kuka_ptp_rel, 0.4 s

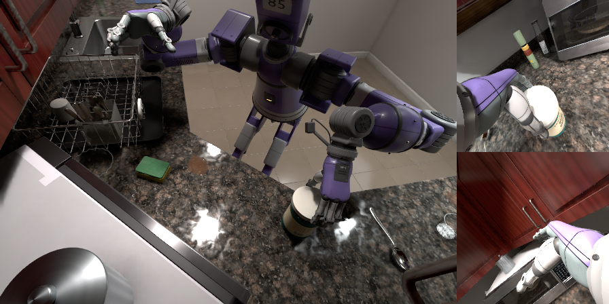R joints 94 52 -16 135 -134 79 -66, 501 -162 410, 63 76 -18, 77 -59 23, 96, tips 15 -12 123, 21 106 124, 4 106 125, -13 107 122. L joints 131 81 -83 131 65 -88 77, 462 321 142, 9 -6 -99, -88 -47 -5, 92, tips 15 10 124, 21 -98 125, 4 -97 125, -12 -90 122. Torso joints 391. Camera 826 252 667, -55 -30 -78, -55 83 7

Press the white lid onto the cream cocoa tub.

L: PTP_REL {A1 -0.43, A2 -2.46, A3 -0.62, A4 0.10, A5 -2.38, A6 -3.13, A7 0.09}
L: GRIP(77.4)
